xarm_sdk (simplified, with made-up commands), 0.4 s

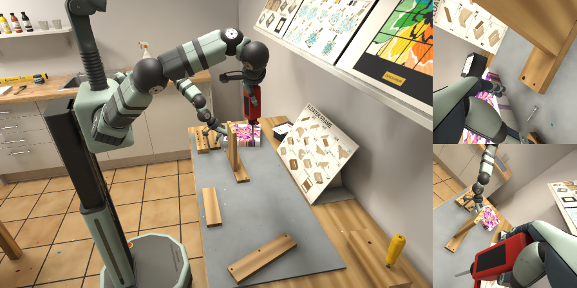R 514 -350 474, 5 6 -100, 35 94 7, 31, tips -7 17 101, 20 56 104, 5 64 105, -13 61 101. L 574 91 62, 5 17 -98, -95 31 0, 81, tips 13 10 103, 19 -89 104, 6 -88 106, -8 -34 55. Base. Camera 185 -1081 816, 24 82 -53, 95 -32 -7
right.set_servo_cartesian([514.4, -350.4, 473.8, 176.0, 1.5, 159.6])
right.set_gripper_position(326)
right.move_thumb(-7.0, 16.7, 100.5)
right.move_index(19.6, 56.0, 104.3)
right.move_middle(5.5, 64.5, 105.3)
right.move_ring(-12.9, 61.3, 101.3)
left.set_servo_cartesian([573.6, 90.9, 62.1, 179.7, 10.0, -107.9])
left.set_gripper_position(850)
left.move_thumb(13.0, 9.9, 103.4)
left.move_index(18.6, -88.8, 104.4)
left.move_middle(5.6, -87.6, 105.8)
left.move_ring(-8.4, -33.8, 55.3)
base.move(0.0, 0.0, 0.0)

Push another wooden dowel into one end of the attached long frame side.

right.set_servo_cartesian([514.3, -350.4, 474.8, 176.0, 1.6, 159.6])
right.set_gripper_position(168)
right.move_thumb(16.1, 64.6, 77.6)
right.move_index(16.9, 31.5, 92.3)
right.move_middle(4.1, 42.9, 96.8)
right.move_ring(-10.7, 52.6, 98.5)
left.set_servo_cartesian([573.5, 91.1, 82.3, 179.2, 9.2, -112.0])
left.set_gripper_position(731)
left.move_thumb(13.0, -2.5, 104.4)
left.move_index(19.7, -81.5, 105.4)
left.move_middle(5.5, -81.2, 105.4)
left.move_ring(-8.3, -33.9, 55.0)
